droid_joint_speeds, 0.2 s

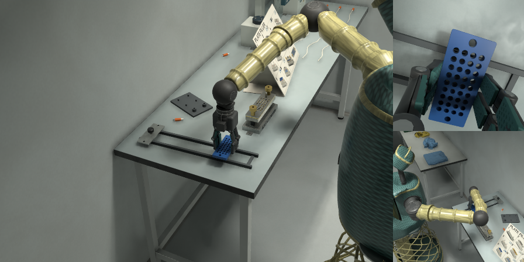R joints 101 43 68 117 -89 -73 -21, 641 -127 52, 0 0 -100, -100 -5 0, 55. Torso joints 609. Base. Camera 13 1145 1140, 41 -70 -58, -88 -47 -5

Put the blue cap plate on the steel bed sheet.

[0.20, 0.14, 0.13, 0.07, 0.23, -0.20, -0.11, 0.58, 0.006, 0.000, 0.000, 0.00]
